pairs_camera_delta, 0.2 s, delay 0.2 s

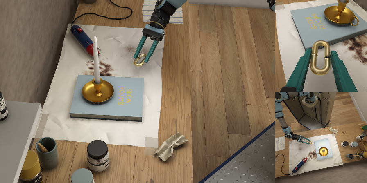R 15 -138 1624, -43 89 -12, -86 -37 34, 39. Camera 1136, 3 -70 -71

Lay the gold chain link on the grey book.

position x=-26 y=+65 z=-69 rotation rx=+0.1 ry=-0.4 rz=-0.5 grip=-8
